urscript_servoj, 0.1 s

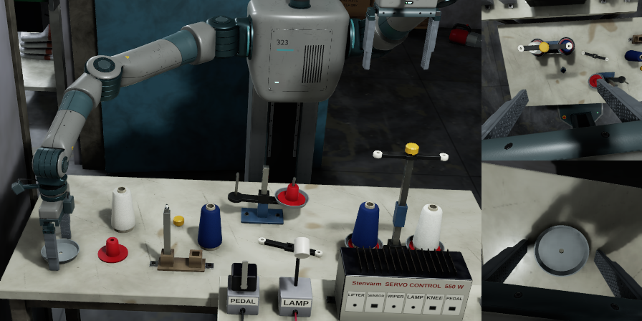R joints 88 57 -109 46 -75 74 -97, 645 -686 14, 0 1 -100, -99 10 0, 125. L joints 130 12 -102 48 -58 113 -141, 657 122 538, 0 0 -100, 0 -100 0, 128. Torso joints 585. Base. Camera 2170 -398 1169, -86 10 -50, 9 100 4
servoj([1.5332, 0.9924, -1.9070, 0.7950, -1.3145, 1.2896, -1.7000]) # right
rq_move(7) # right
servoj([2.2690, 0.2039, -1.7726, 0.8452, -1.0114, 1.9786, -2.4530]) # left
rq_move(0) # left
set_torso([0.585])
set_base([0.000, 0.000, 0.0000])

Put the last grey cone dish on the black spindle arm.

servoj([1.5322, 0.9891, -1.9060, 0.7869, -1.3121, 1.2924, -1.7049]) # right
rq_move(71) # right
set_base([0.000, 0.000, 0.0001])
